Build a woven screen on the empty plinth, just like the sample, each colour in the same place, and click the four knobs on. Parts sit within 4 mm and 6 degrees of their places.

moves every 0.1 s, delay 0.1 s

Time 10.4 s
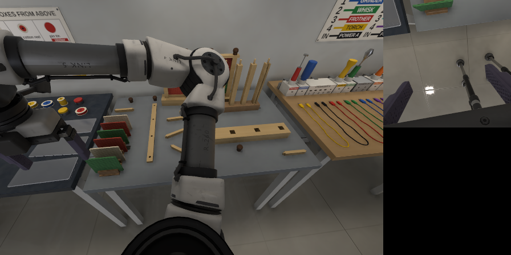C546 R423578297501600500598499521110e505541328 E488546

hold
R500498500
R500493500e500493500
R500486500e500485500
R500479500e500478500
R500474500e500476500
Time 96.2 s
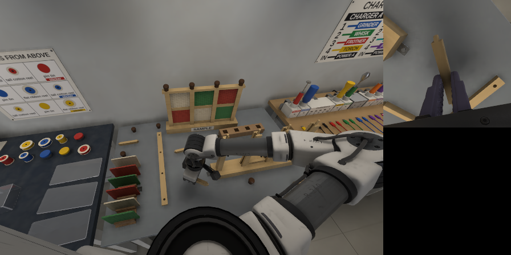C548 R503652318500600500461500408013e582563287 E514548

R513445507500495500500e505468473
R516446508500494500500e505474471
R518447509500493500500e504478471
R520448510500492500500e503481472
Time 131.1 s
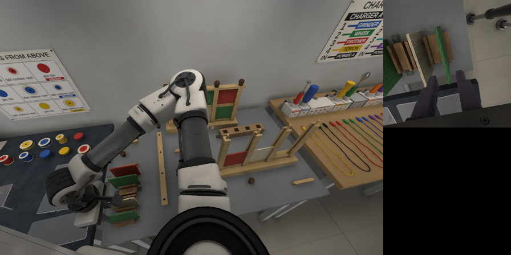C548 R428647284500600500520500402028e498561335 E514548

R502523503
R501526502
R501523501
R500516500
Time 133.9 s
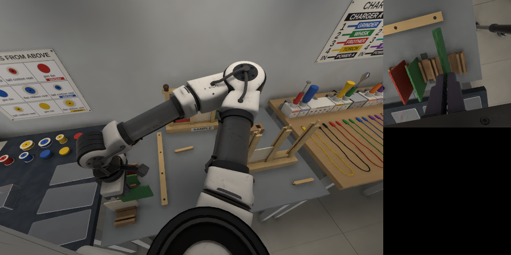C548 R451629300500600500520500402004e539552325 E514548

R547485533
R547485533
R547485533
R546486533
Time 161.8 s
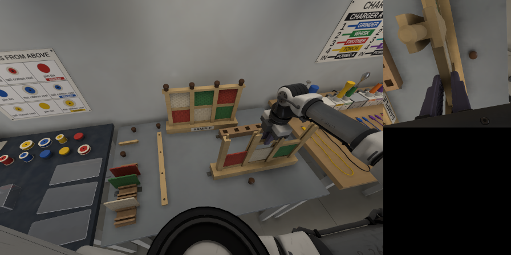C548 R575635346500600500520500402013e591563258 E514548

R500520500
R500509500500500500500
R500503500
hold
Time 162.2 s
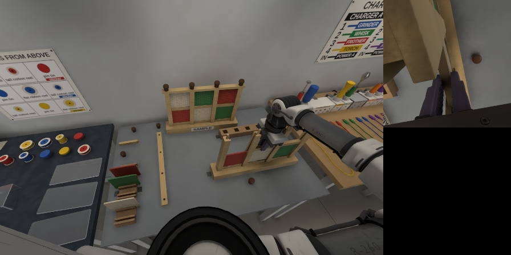C548 R575642346500600500519500402013e592566259 E514548

hold
R500500500500500500523
hold
hold
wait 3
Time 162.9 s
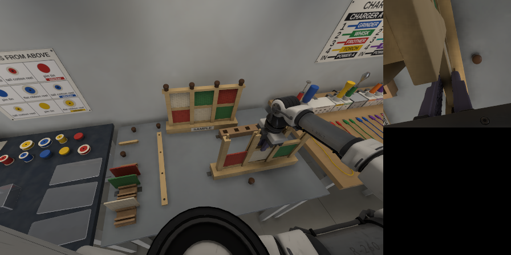C548 R575642346500600500519500402030e592566259 E514548

hold
hold
R500494500
R500484500
R501470500
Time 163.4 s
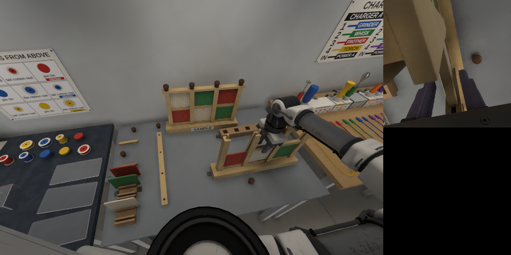C548 R575640346500600500519500402036e591564259 E514548

R500456500
R500445500
R500441500
R500442500
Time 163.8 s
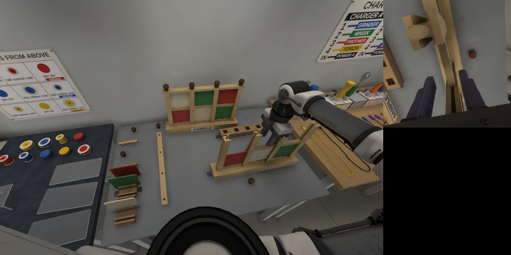C548 R575622346500600500519500402036e590555257 E514548

R499445500
R494455501
R484471503
R470488507
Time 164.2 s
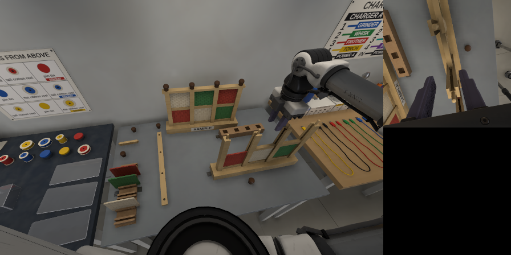C548 R573602347500600500519500402036e587546257 E514548

R456502510e499507521
R447510512e499511527
R443513512e497509530
R442513512
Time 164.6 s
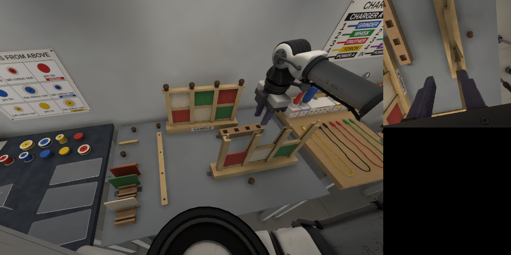C548 R556603350501600500519499402036e586548267 E514548

R441513512
R441513512
R442513512
R442514512
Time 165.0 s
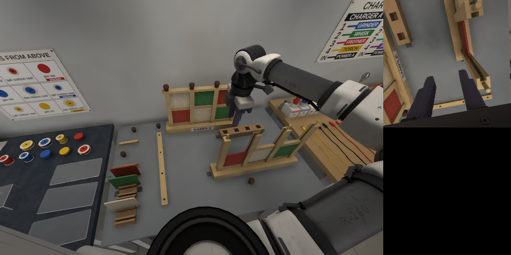C548 R532608355501600499519499402036e581549282 E514548

R442514512
R442515512
R443516512500499501500
R443518512
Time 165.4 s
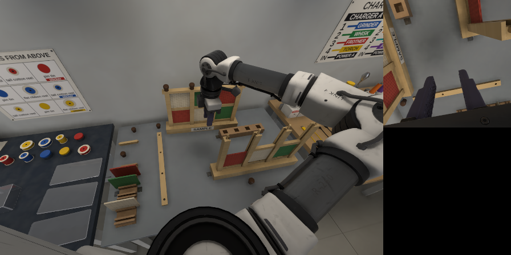C548 R509614360501600499519499402036e572550298 E514548

R444519512
R444520511
R444520511
R444521511
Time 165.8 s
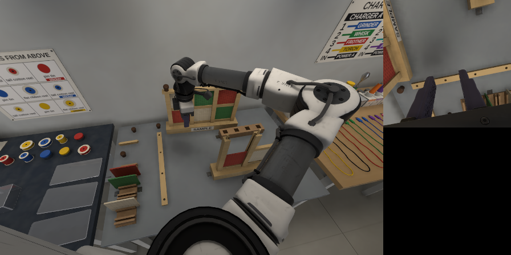C548 R487622365500600499520499402036e558553314 E514548

R445523512
R445524512
R446525511
R446525510
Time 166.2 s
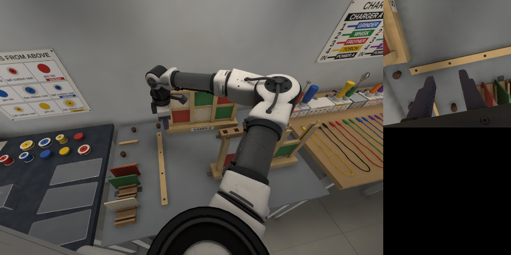C548 R465631369500600499520499402036e540559327 E514548

R447526511
R448527511
R448528511
R448527511
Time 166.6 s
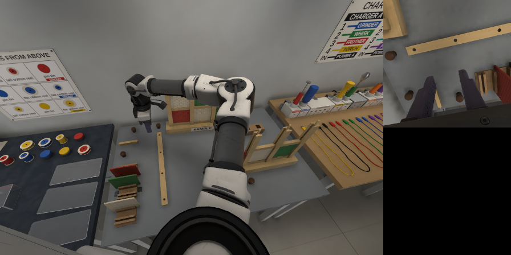C548 R444641374500600499520499402036e521567335 E514548

R447527511
R447527511
R447528511
R451529511
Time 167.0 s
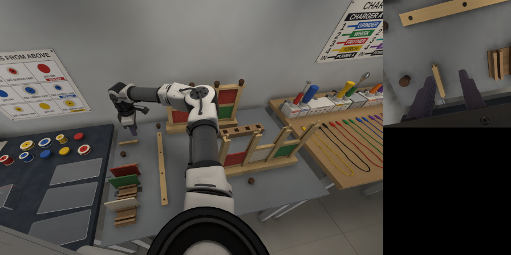C548 R422652378500600500520500402036e498576337 E514548

R457533509
R470533507
R483529504
R494519503
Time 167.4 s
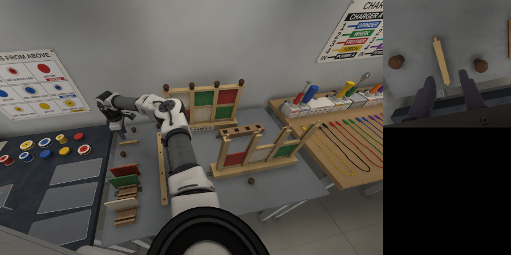C548 R407665381500600500520500402036e481586334 E514548

R499509501500500500500
hold
hold
R500507502
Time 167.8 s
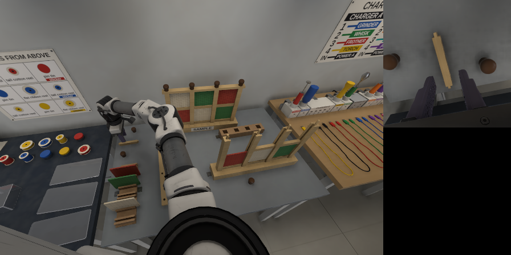C548 R406668381500600500520500402036e479587333 E514548

R499516504
R499526503
R499529502
R500525501
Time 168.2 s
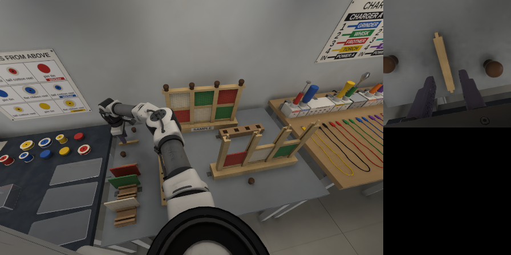C548 R406675383500600500520500402036e476593332 E514548

R500518500
R500510500
hold
hold
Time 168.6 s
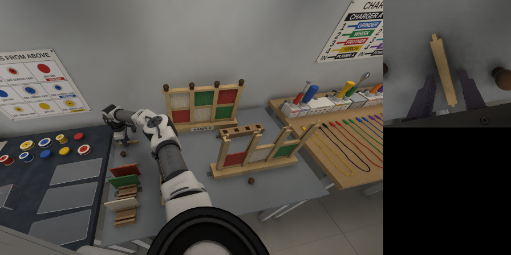C548 R406682383500600500520500402036e474596331 E514548

hold
R500499500500500500464
hold
hold
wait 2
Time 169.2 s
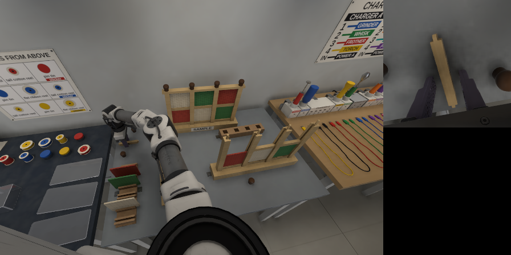C548 R406682383500600500520500402030e474596331 E514548

hold
hold
hold
R501497500
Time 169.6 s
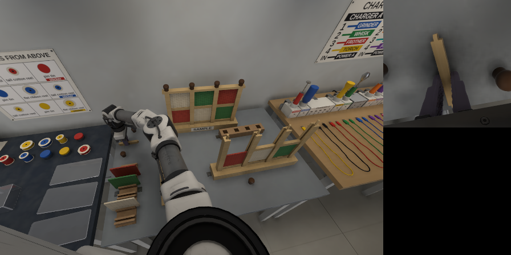C548 R406682383500600500520500402013e474596331 E514548

R501490500
R506482498
R515479495
R528476492
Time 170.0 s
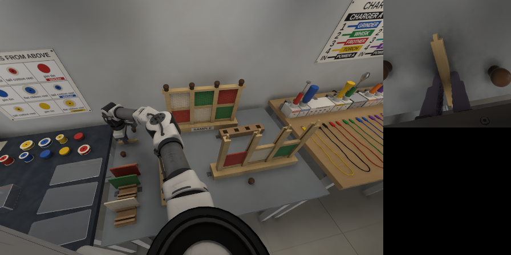C548 R408676382500600500520500402013e480591333 E514548

R537471489500500500500
R542466487
R544464487
R545464487
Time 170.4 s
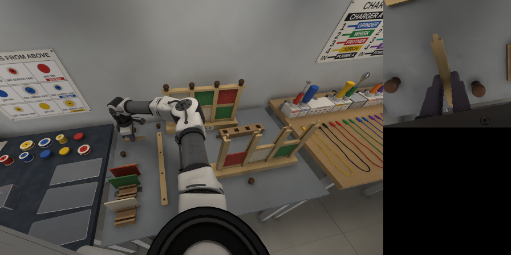C548 R424664377500600501520501402013e502581337 E514548

R545464487499500500500
R546464486
R545464486
R545465486
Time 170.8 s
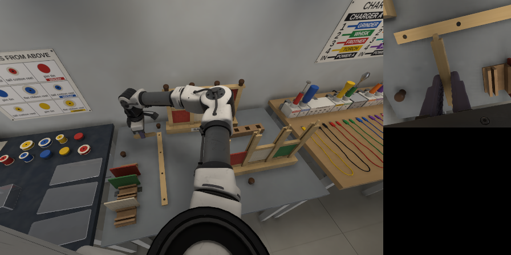C548 R442650371500600501520501402013e523570334 E514548

R546466487
R547466487
R547467486500500500500
R548468486
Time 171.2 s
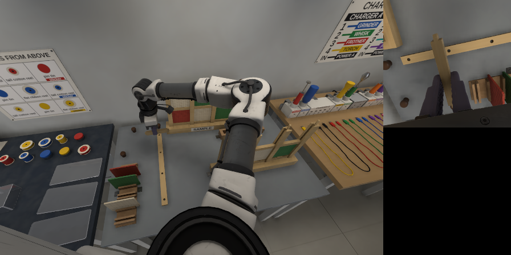C548 R461637366500600501520501402013e541560327 E514548

R548469486
R549470486
R549471485
R550472485
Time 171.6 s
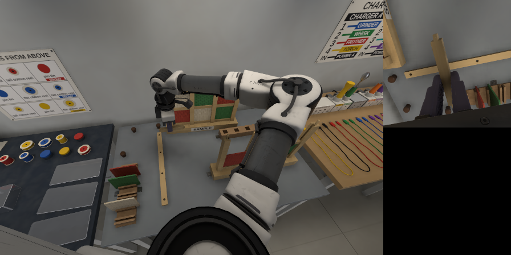C548 R480625360500600501520501402013e558553314 E514548

R551473485
R552474485
R552476485e535503459
R552477485e533508459
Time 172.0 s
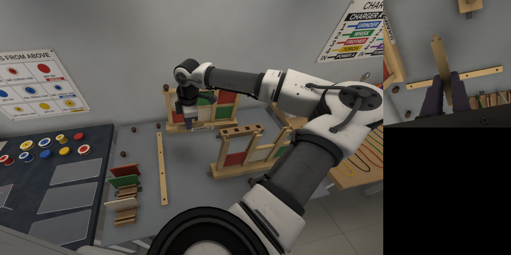C548 R501614354500600500520501402013e572549297 E514548

R552478485
R553478484
R553478484500501500500
R553479484
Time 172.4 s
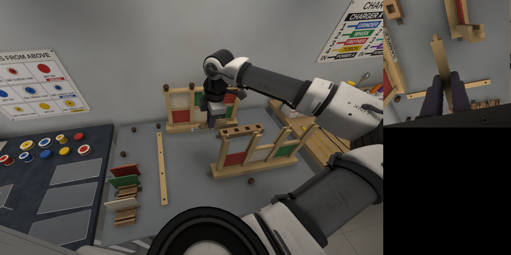C548 R522606347500600500520500402013e583550279 E514548

R552480485
R546485486
R539493488
R527504492
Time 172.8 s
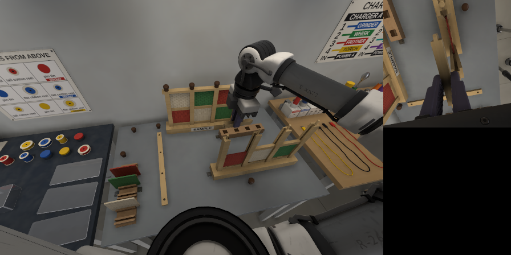C548 R540600342499600500519501402013e587551264 E514548

R516513496
R506515498
R501509499500500499500
hold
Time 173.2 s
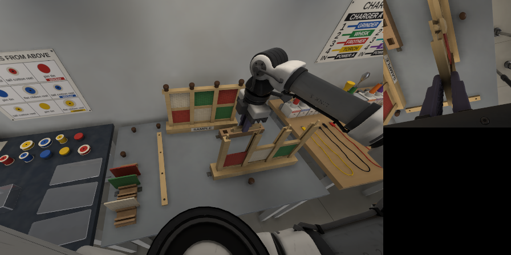C548 R544604340500600500520500402013e589554261 E514548

hold
hold
R500508500
R501516500
R501522500499500501500
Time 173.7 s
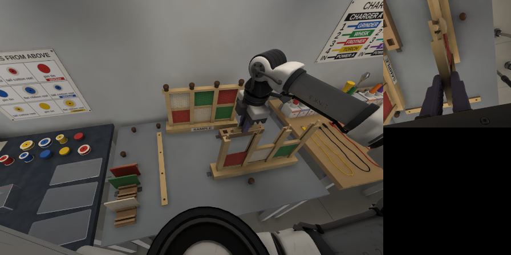C548 R544606340500600500519500402013e589555261 E514548

R500521500
R499519500500500500500
R499517500
R500522500
